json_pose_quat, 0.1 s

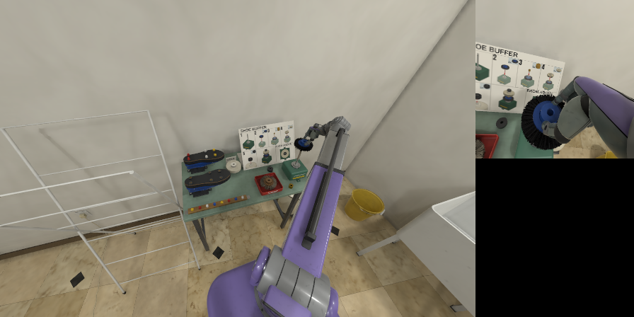R 609 -482 292, 14 32 -94, 90 -43 -1, 16, tips 16 19 122, 17 67 123, 7 33 70, -8 29 64, -17 31 56. Base. Camera 33 142 881, 67 -23 -70, -33 -95 0
{"arm": {"position": [0.609, -0.482, 0.292], "rotation": [0.097, -0.832, -0.525, -0.148], "gripper": 0.016, "thumb": [0.016, 0.019, 0.122], "index": [0.017, 0.067, 0.123], "middle": [0.007, 0.033, 0.070], "ring": [-0.008, 0.029, 0.064], "little": [-0.017, 0.031, 0.056]}, "base": [0.000, 0.000, 0.000]}

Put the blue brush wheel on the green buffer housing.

{"arm": {"position": [0.610, -0.482, 0.279], "rotation": [0.095, -0.833, -0.525, -0.147], "gripper": 0.000, "thumb": [0.020, 0.047, 0.113], "index": [0.020, 0.040, 0.115], "ring": [-0.008, 0.029, 0.062], "little": [-0.017, 0.031, 0.058]}}
